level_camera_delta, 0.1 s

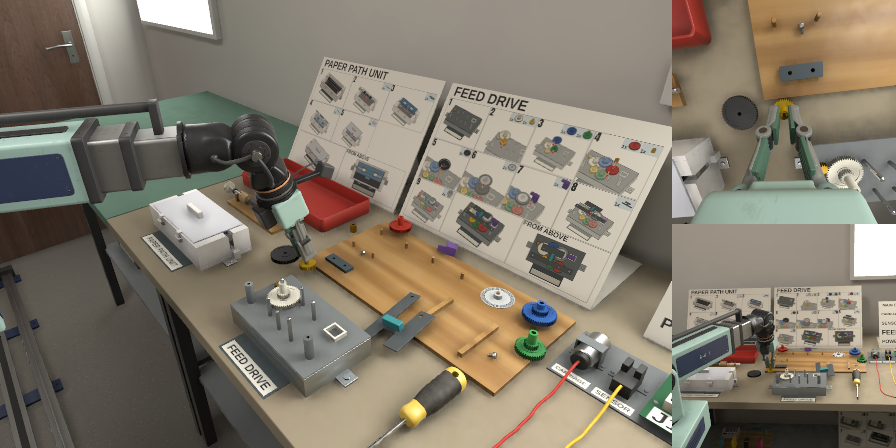R -76 461 715, 25 95 17, 57 -1 -82, 11. Base. Camera 512, -2 50 87, 100 4 0

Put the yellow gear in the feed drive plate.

R498451494500501500496 B500500500
